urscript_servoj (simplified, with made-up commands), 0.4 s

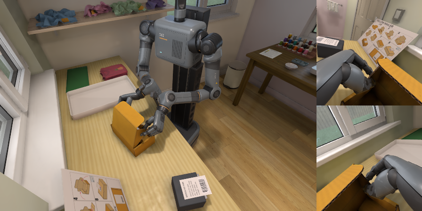R joints 17 5 -52 96 -47 -93 146, 561 -19 136, 80 19 -57, 23 -97 1, 0, tips 17 36 123, 24 57 126, 6 45 63, -14 43 56. L joints -3 17 -25 115 -28 -56 114, 589 180 133, 69 -44 -57, -54 -84 -1, 0, tips 18 -37 123, 24 -56 126, 6 -45 63, -14 -43 56. Torso joints 672. Base. Camera 914 561 783, -55 -47 -69, -64 77 -2
right: servoj([0.2895, 0.0893, -0.9149, 1.6744, -0.8261, -1.6278, 2.5539])
right: rq_move(255)
right: set_thumb([0.017, 0.036, 0.123])
right: set_index([0.024, 0.057, 0.126])
right: set_middle([0.006, 0.045, 0.063])
right: set_ring([-0.014, 0.043, 0.056])
left: servoj([-0.0582, 0.2949, -0.4315, 2.0032, -0.4955, -0.9719, 1.9930])
left: rq_move(255)
left: set_thumb([0.018, -0.037, 0.123])
left: set_index([0.024, -0.056, 0.126])
left: set_middle([0.006, -0.045, 0.063])
left: set_ring([-0.014, -0.043, 0.056])
set_torso([0.672])
set_base([0.000, 0.000, 0.0000])

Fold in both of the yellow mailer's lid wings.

right: servoj([0.2380, 0.1015, -0.9587, 1.6663, -0.8487, -1.6058, 2.5999])
right: set_thumb([0.018, 0.046, 0.120])
right: set_index([0.023, 0.042, 0.120])
right: set_ring([-0.013, 0.043, 0.056])
left: servoj([-0.1321, 0.3163, -0.4396, 1.9842, -0.5251, -0.8861, 2.0370])
left: rq_move(254)
left: set_thumb([0.018, -0.046, 0.120])
left: set_index([0.023, -0.042, 0.121])
left: set_ring([-0.013, -0.043, 0.056])
set_base([0.000, 0.000, 0.0003])
